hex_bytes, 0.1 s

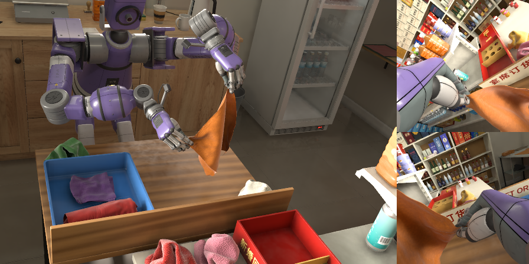R 82 734 1127, 83 54 -9, -4 -11 -99, 0, tips 14 44 124, 23 51 126, 4 48 126, -13 47 122. L 193 545 1192, 35 94 4, -59 19 78, 0, tips 15 -43 125, 21 -54 126, 4 -47 125, -12 -47 121. Base. Camera 927, 8 52 85, 99 -16 0

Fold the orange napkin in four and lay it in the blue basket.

8017CA79082E7927B3FFF8008008008008008008008008008008008007CB84680C7DD83585AFFF800800800800800800800800800800800800800800800
